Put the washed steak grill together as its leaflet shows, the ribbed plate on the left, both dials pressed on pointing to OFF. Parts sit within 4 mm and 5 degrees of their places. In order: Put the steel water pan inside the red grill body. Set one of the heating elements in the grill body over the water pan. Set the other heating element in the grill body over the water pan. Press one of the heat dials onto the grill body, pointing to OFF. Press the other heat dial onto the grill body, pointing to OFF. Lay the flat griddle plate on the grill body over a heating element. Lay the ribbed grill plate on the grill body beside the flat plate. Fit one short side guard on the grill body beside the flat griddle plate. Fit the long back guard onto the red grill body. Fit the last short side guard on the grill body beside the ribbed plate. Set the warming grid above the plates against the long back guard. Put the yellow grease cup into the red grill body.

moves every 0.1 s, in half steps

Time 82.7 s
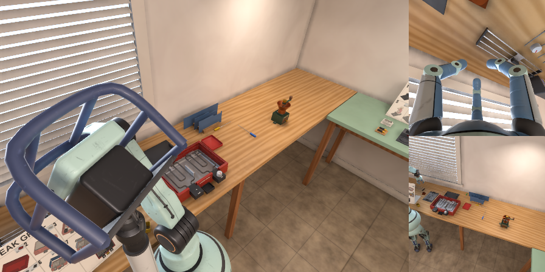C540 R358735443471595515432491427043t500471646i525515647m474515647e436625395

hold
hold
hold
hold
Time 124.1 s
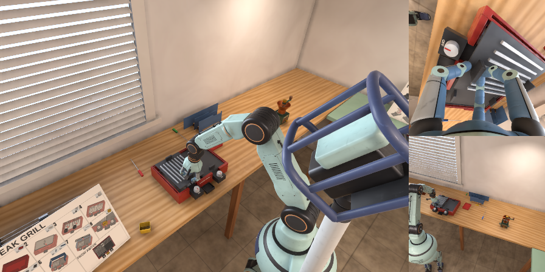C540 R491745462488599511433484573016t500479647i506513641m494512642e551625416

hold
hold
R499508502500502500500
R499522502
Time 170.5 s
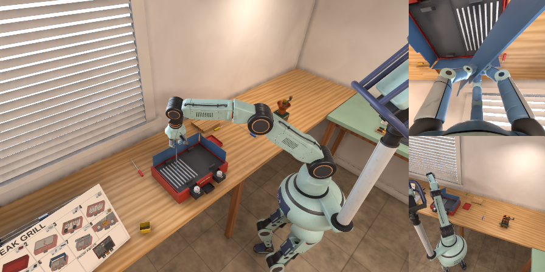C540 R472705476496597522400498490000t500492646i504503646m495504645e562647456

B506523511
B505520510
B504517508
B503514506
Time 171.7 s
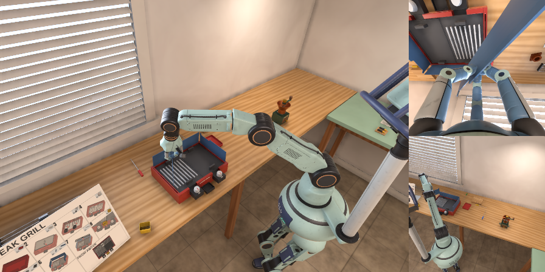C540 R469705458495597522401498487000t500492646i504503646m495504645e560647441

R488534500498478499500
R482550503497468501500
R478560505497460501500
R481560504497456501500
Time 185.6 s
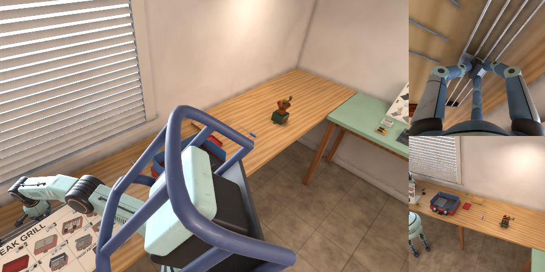C540 R322769413490599511432485572024t500481646i517510647m482510646e407678382

Rt500505500i496497500m504498500
Rt500499500i496497500m504497500
Ri495497500m504497500
Ri495496500m505496500
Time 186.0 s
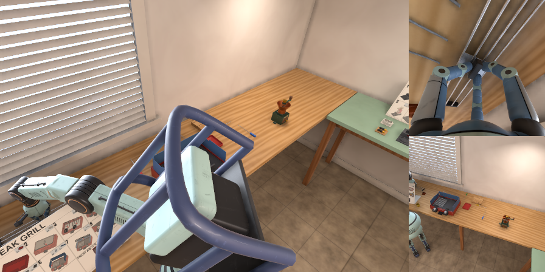C540 R322769413490599511432485572018t500481646i514509648m486509647e407678382

Ri494496499m505496499
Ri494495499m505496499
Ri494495499m506496499
Ri494495499m505496499
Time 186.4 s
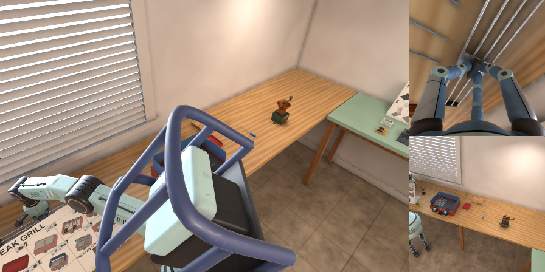C540 R322769413490599511432485572013t500480646i509507648m490507648e407678382

Ri494495498m506495499
Rm506495499
Rt500512495i483488488m516489489
Rt500524487i470481473m528482474
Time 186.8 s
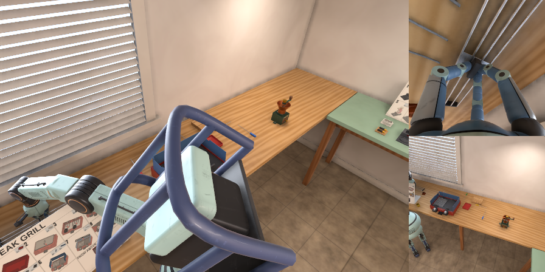C540 R322769413490599511432485572009t500480646i506506648m494506648e407678382

Rt500533479i463476459m536477460
Ri464477461m534478462
hold
hold
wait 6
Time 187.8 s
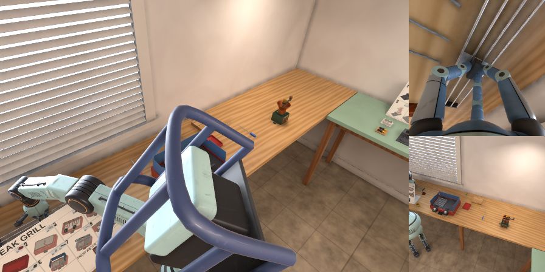C540 R322769413490599510432486572006t500481646i505505646m495505646e407678382

R497480501
R499454502
R503420502m534479464
R509394504500498500500
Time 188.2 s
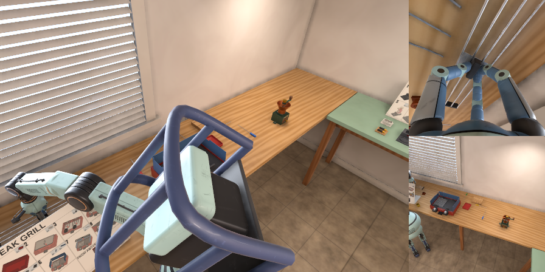C540 R322759413490599511432485572005t500481646i505504646m495504646e408672381

R515380507499496497500
R518380509498494496500
R523384512497492498500
R528390516498490499500
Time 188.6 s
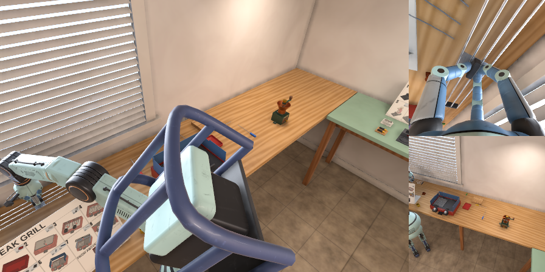C540 R326733415490599509429487569005t500481646i505504646m495504646e414659381

R526410515499490497500
R522432510499492497500
R513466506
hold
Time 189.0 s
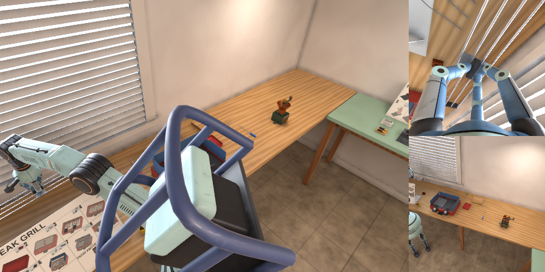C540 R330718417491599508425487565005t500481646i505504646m495504646e418652382

hold
hold
R500498500
B496498499
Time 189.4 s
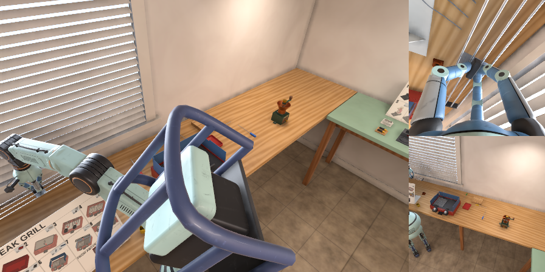C540 R330718417491599508425488565005t500481646i505504646m495504646e418652382

B489495496
B480491493
B472487490
B465483487
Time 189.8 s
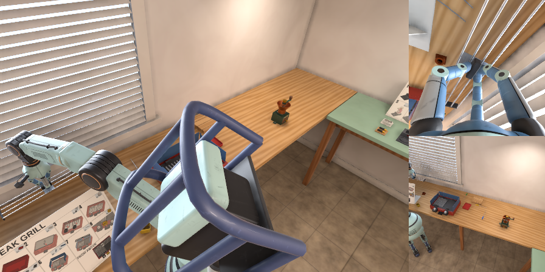C540 R339719425491599509426488566005t500481646i505504646m495504646e426652388

B459481485
B453479483
B448476481
B444474479
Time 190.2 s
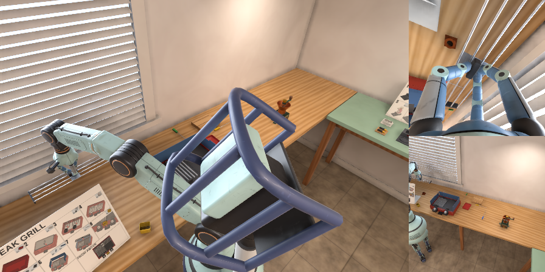C540 R361719444492599509430488570005t500481646i505504646m495504646e446652403

B440473478
B438472478
B437471477
B438471477
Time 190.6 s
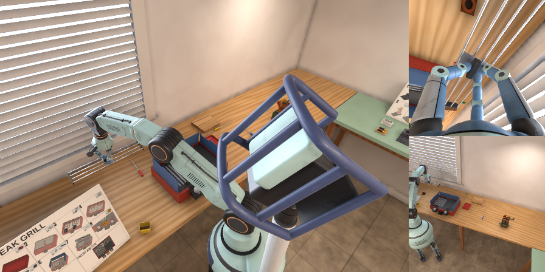C540 R389718466492599509434488574005t500481646i505504646m495504646e475652422

B439472477
B441473478
B443475480
B447476481
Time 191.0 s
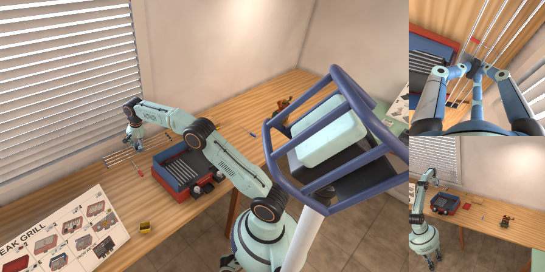C540 R426718491493599510440488579005t500481646i505504646m495504646e505652438

B453478483
B459481485
B465484487
B472487489
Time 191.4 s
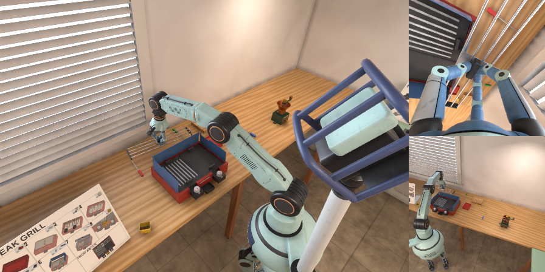C540 R451718505493599510444488582005t500481646i505504646m495504646e526652448

B480491492
B488494496
hold
hold
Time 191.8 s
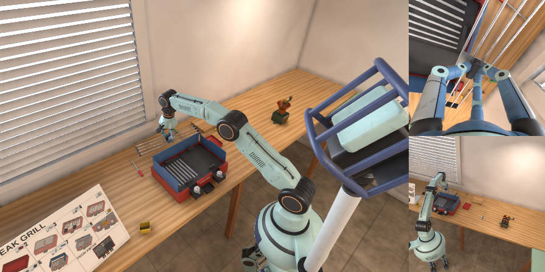C540 R459718509493599510445488583005t500481646i505504646m495504646e533652451

hold
hold
hold
hold
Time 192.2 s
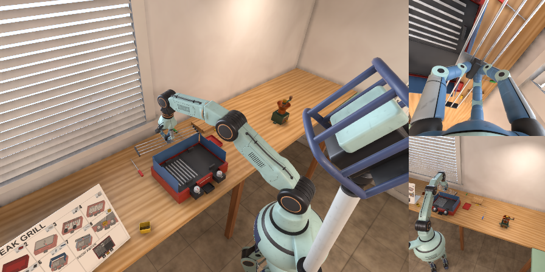C540 R458718509493599510445488583005t500481646i505504646m495504646e533652451

hold
hold
R528494497497494498500
R558492492493488496500
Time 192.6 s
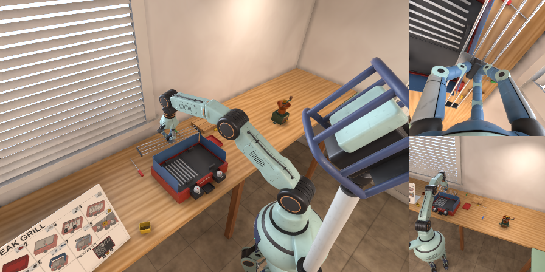C540 R462718508494599509442489581005t500481646i505504646m495504646e535650451

R580500487493482496500
R585516486492480495500
R561532490493486496500
R531538496495494497500
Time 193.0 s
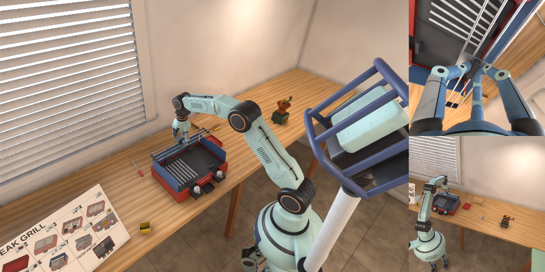C540 R477723506496600503433495574005t500481646i505504646m495504646e544638449

R510526499
hold
hold
hold
